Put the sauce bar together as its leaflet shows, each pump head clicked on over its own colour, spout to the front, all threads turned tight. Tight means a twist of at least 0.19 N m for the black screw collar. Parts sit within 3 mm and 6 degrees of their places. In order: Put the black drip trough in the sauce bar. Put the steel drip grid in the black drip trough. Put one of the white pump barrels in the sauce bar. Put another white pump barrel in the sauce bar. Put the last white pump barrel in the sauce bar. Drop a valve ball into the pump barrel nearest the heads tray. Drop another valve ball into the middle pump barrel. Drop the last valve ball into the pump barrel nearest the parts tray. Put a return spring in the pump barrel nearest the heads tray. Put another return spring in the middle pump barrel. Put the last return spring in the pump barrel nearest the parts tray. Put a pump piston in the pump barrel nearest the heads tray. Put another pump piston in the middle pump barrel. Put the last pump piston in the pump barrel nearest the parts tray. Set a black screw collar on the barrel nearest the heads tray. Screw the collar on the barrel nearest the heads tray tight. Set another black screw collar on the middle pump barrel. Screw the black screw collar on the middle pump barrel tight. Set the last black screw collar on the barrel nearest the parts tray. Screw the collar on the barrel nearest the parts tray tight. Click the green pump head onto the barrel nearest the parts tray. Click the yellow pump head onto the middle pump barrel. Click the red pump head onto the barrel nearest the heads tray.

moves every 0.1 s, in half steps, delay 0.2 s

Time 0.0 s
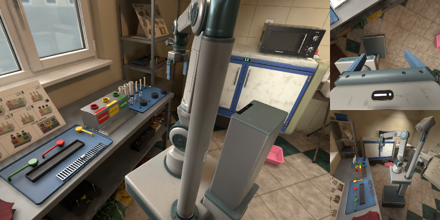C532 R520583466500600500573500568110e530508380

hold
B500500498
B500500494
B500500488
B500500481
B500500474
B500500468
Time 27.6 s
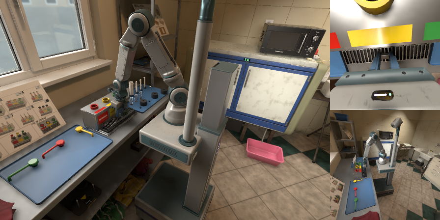C532 R434660483485599508547500588024e473522463

R500516500
R500510500
hold
R500500500498498501500
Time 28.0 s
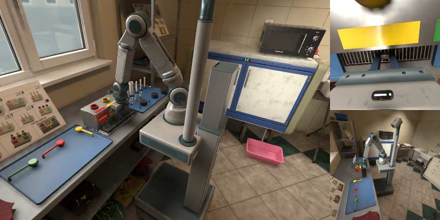C532 R434664483485599508547500588024e470523465

R500500500
hold
hold
hold
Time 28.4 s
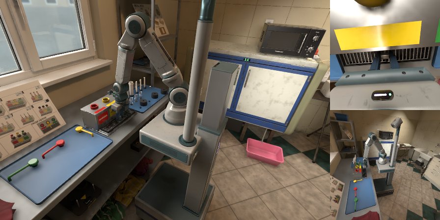C532 R434664483485599508547500588024e470524465

R500500500500500500517
hold
hold
hold
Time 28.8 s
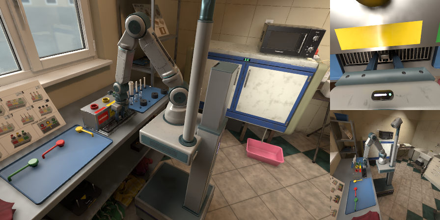C532 R434664483485599508547500589041e470524465

R500486500
R500460500
R499430506500502500500
R499406516500504500500
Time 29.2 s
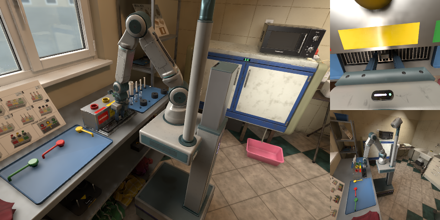C532 R434660483485599508547500588041e473521463

R497394524499504498508
R496392529499506498500
R493404546499510496500e560476500
R490422570498516494500e524490507
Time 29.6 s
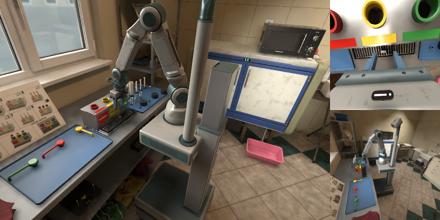C532 R433638487486599507550501587049e492513458

R484446591497520492500
R483468606495522493500
R482484609495524493500
R482494612495526493500
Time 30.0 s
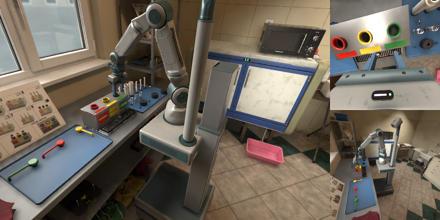C532 R431626502490599507559500581049e494512460

R482504612497524495500
R483512611495524496500
R483520606495524496500
R483526603495524496500
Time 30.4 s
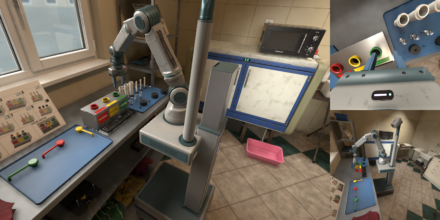C532 R427625526496600504573500568049e480518467

R484528591495520496500
R489524568496514498500e454546543
R494516541499510498500e473530524
R497506517
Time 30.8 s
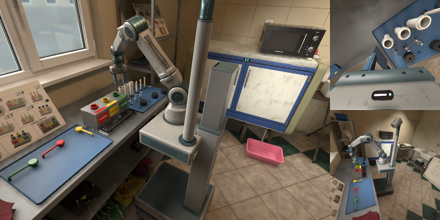C532 R424631549500600500584501555049e464531482

hold
hold
hold
R501516502
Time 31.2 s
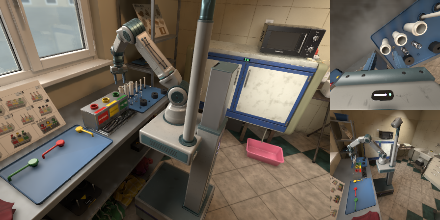C532 R423632551500600500585500553049e462533483

R504530502
R502536503
R501534502
R501532502
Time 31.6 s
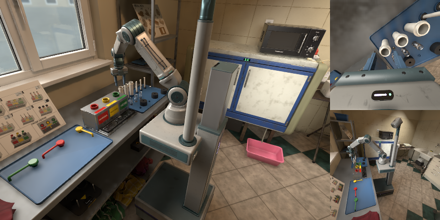C532 R424636551500600500585500553049e461534484

R502526499
R502514499
R500504500
hold
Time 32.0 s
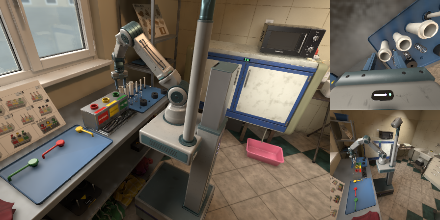C532 R424643551500600500585500553049e459537486

R500500500500498500460
R500500500500498500460
R500500500500500500460
R500500500500500500490
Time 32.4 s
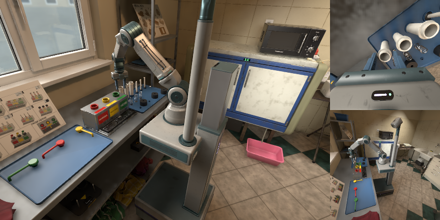C532 R424643551500600500584500554040e459537486

R500500500500500500490
R500500500500500500490
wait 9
R500500500501500502510
R500500500501500502507
hold
hold
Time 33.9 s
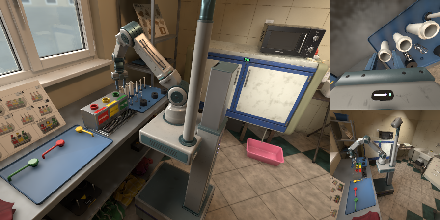C532 R424643551500600500584500554050e459536486

R500498500
R500494500
R500494500500500500460
R500496500500500500460
R500500500499500498490
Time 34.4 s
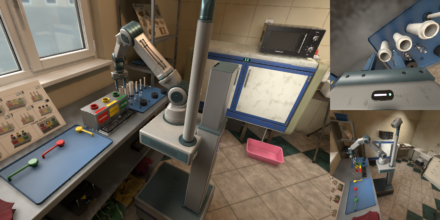C532 R424642551499600501584500554047e460536486

R500500500500500500490
R500500500500500500490
hold
hold
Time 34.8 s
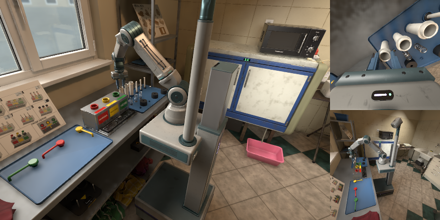C532 R424642551500600500584500554031e460536486

hold
hold
R500472500
R501442497
R498416487
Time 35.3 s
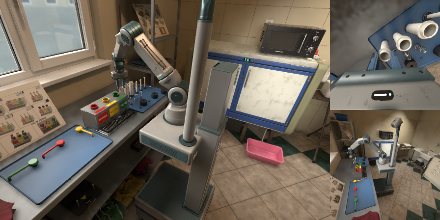C532 R424642551500600500584500554031e460535485

R493402476
R490394468e533462460
R490394461e535466459
R487404449e535468459
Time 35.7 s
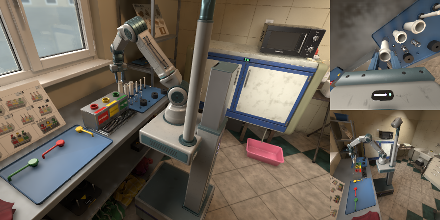C532 R423626548500600500584500554031e466529481

R480416436
R475442418
R471466401
R470484392
